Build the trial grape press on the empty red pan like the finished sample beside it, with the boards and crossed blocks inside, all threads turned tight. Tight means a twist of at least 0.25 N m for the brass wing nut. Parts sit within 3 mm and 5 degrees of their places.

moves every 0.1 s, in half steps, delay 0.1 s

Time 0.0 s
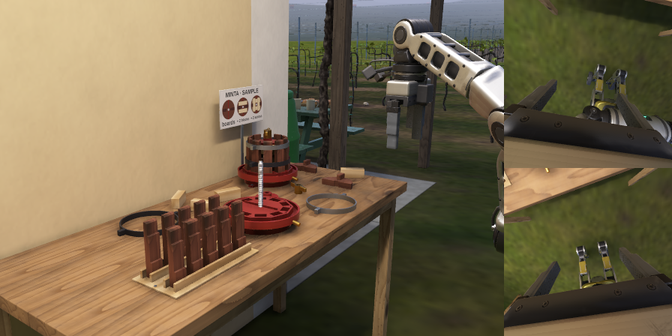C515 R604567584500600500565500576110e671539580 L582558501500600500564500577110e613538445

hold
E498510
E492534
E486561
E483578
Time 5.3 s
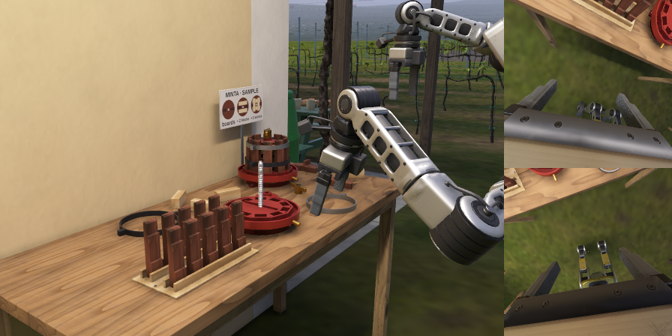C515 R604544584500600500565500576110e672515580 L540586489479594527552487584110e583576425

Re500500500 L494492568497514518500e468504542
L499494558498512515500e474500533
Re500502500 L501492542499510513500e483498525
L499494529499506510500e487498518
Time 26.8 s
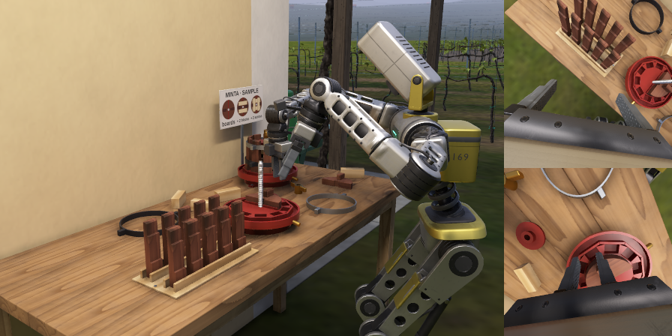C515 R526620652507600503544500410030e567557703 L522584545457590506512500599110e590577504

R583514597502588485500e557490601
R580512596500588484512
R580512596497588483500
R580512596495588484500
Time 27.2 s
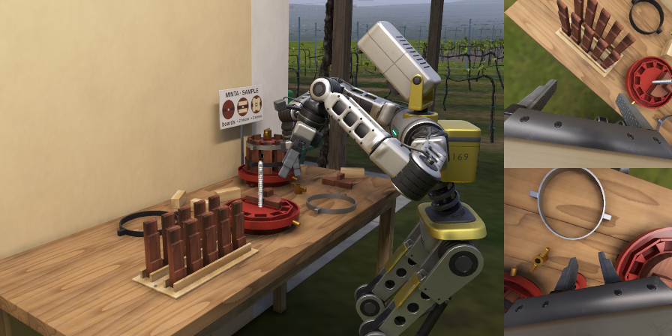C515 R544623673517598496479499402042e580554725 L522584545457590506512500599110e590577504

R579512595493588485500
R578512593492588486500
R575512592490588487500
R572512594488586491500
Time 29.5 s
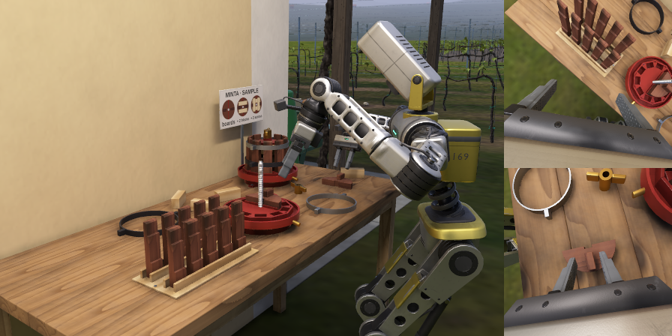C515 R591635736470587460421500561042e677598740 L522584545457590506512500599110e590577504

R497544499
R500542500e502508496
R500530500
R500514500500500500460
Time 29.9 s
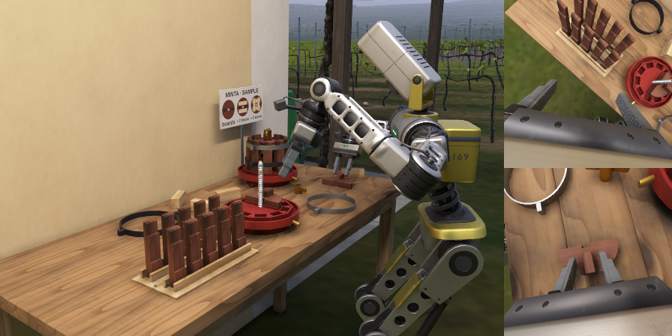C515 R591643736470587460421500561042e677599740 L522584545457590506512500599110e590577504

R500502500500502500460
R500500500500502500460
hold
R500498500
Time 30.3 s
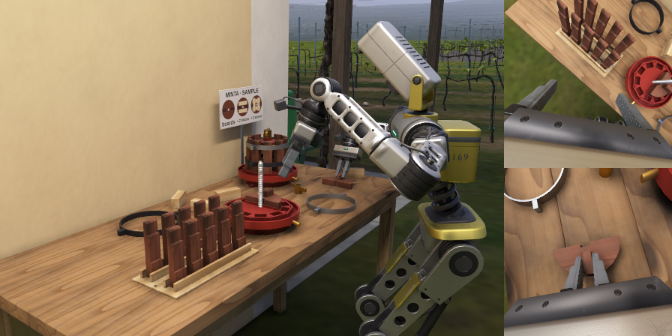C515 R591645736469587460421500561017e677599740 L522584545457590506512500599110e590577504

R500482500
R498462497500496500500
R490448483500484500500e480492517
R477442467500468500500e456488532
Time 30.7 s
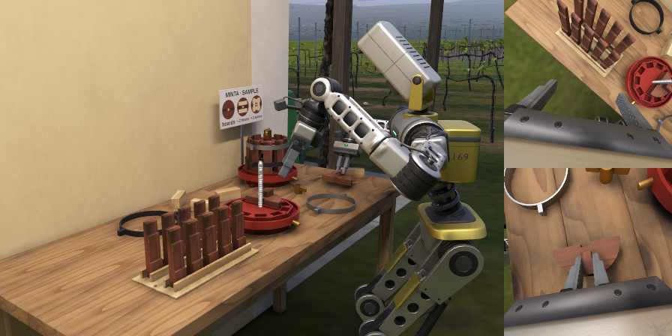C515 R590640736471587460419500559017e677598740 L522584545457590506512500599110e590577504

R460444447500454500500
R447452429500444500500
R442454421500438500500
R442454421498438501500
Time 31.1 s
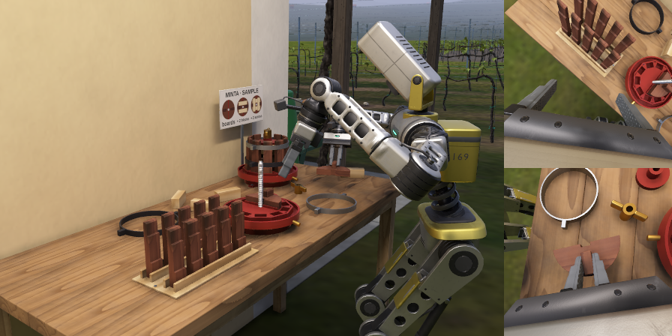C515 R581628723488587452403500526017e663591750 L522584545457590505512500599110e590577504

R441454423498438501500
R441456423498438501500
R444458427500442500500
R448460434501446502500e380426477
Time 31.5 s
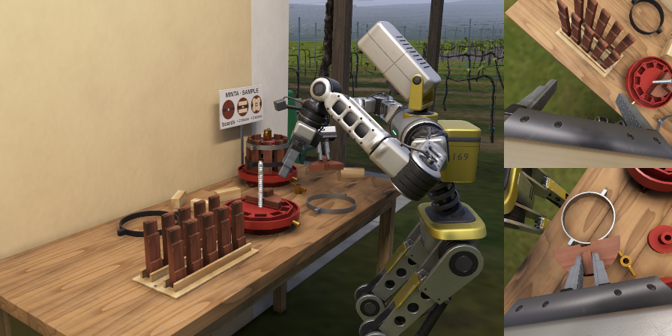C515 R568619706511586451402501479017e634573756 L522584545457590505512500599110e590577504

R457464444499452503500e399438468
R463470455498462501500
R471478464500470500500
R478482471500476500500
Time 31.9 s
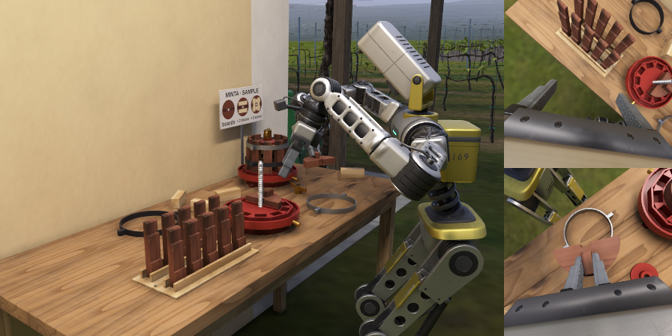C515 R559611694526587457415500448017e611560750 L522584545457590505512500599110e590577504

R487490482500486500500
hold
hold
hold
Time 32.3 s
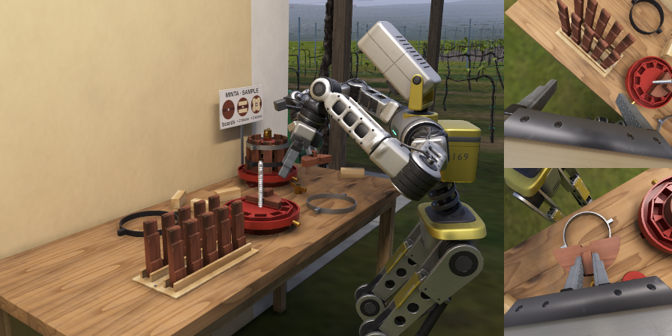C515 R557610691530587460420500440017e604557746 L522584545457590506512500599110e590577504

hold
hold
B495500506
B485500519
B473499534
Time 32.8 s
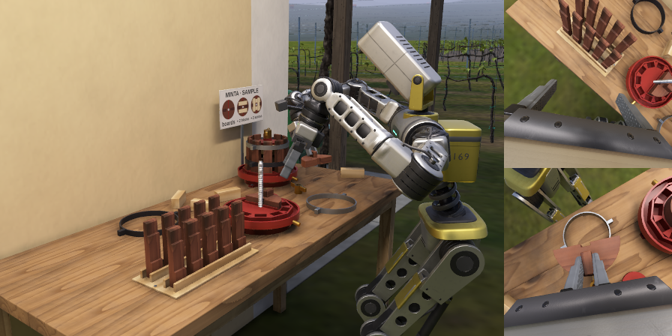C515 R557610690531587460420500439017e604557746 L524585543457590505511500599110e592577504

R502496496 L505498497 B462498547
L505498497 B453498557
B447497565
B443496570
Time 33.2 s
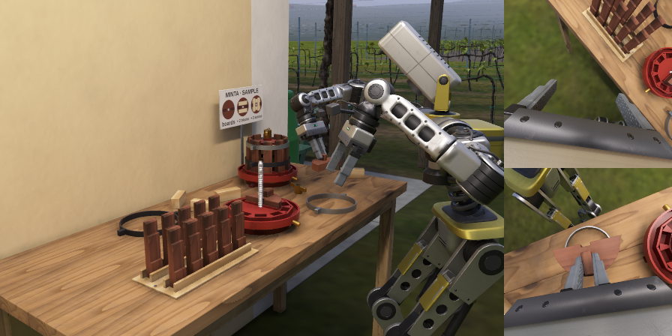C515 R566610675536587465431500428017e603557739 L556584525456590498496500600110e624577497

B442496572
B443496571
B447497567
B453497560
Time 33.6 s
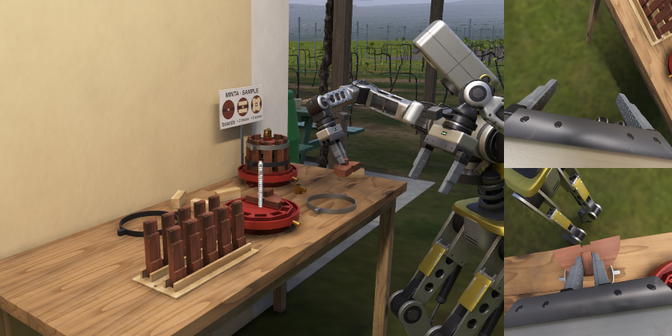C515 R582610657543587474448500415017e605557728 L605584508458590489474500597110e678577496

B461498550
B470499537
L496502500 B481500523
B493500509
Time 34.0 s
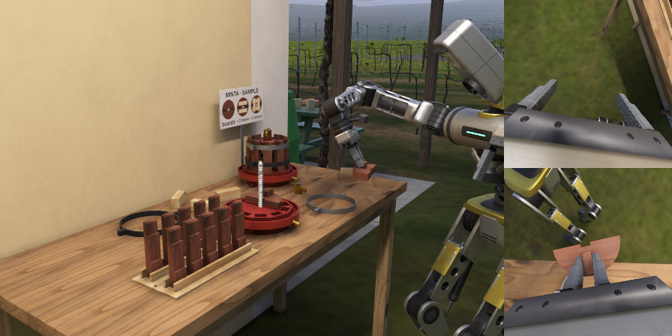C515 R595609648546587480460500408017e607557720 L638584504459590483461500592110e715577502

R496502502 L494502500 B506500502
B517500500
R498500500 B527500501
B537500502
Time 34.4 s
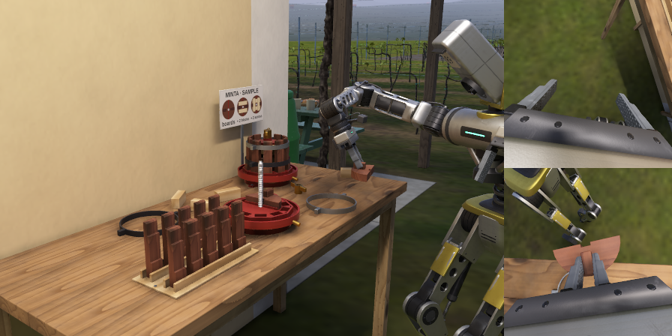C515 R591610646546587481461500408017e605557718 L635584502460590483460500592110e716577502

B546500503
B553500503
B558500504
B563500504
